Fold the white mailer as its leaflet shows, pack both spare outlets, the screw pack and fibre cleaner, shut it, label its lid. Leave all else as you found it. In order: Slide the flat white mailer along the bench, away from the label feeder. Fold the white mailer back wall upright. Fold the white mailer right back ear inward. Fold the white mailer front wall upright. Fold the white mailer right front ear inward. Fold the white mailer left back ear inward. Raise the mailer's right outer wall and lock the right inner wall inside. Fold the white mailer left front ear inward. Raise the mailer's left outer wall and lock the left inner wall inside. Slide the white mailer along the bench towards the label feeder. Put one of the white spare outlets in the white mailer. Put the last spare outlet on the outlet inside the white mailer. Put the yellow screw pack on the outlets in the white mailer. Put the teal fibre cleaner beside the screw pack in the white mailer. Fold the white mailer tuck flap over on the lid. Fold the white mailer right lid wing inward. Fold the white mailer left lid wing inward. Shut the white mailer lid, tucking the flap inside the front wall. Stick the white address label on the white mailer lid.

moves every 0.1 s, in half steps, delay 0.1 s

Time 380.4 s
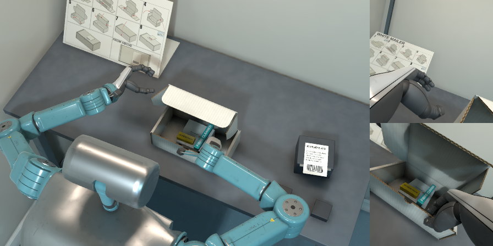C558 R509898462477597502545509589000t516540624i523552625m504553624e564846390 L464871521590543511506512401051t515486625i521420625m504420625e356868466

Le506516493
Le513534485
Le518544481
Le523546477
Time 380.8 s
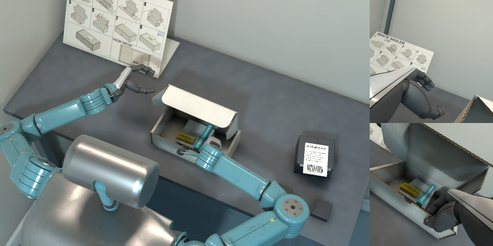C558 R509898462477597502545509589000t516540624i523552625m504552624e564846390 L465872521589543511506512401051t515486625i521420625m504420625e358872465

Le520538480
hold
hold
hold
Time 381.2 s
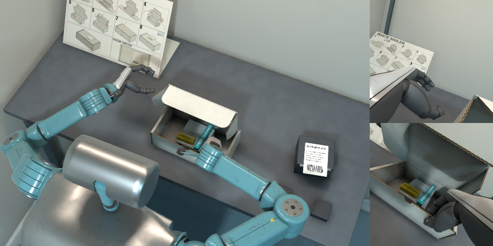C558 R509898462477597502545509589000t516540624i523552625m504553624e564846390 L465872521590543511506512401051t515486625i521420625m504420625e361879461

L508504479503516501500
L516506458505532502500t501501499i500499500m500499500
L522506460508534503500
L523504473510532502500
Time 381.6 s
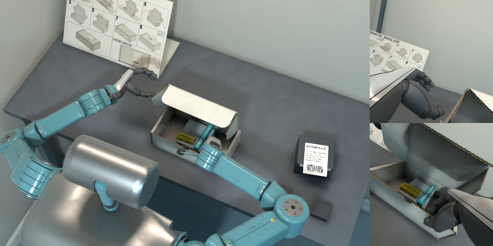C558 R509898462477597502545509589000t516540624i523552625m504553624e564846390 L466872516590544502495514401051t515486625i521420625m504420625e358876462

L525504478511530500500t500501500
L526504480509530500500t500499500i500501500
L540502482502530505500t500500501m500501500
L551498486495530509500t500498500i500503500m500503500
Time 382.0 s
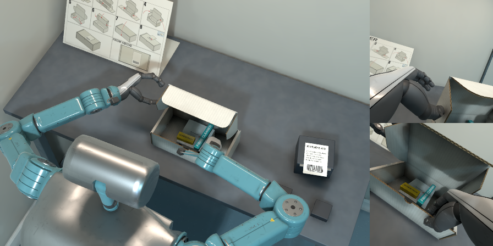C558 R509898462477597502545509589000t516540624i523552625m504552624e564846390 L471873511588545487476520405051t515486624i521420625m504420625e357869466

L553494488493524510500t500497500i500502500m500501500
L546492486494516507500t501491499i500505500m500502500
L538494488497510503500t502483498i499510499m500505499
L530498493t502482497i499511499m500507499
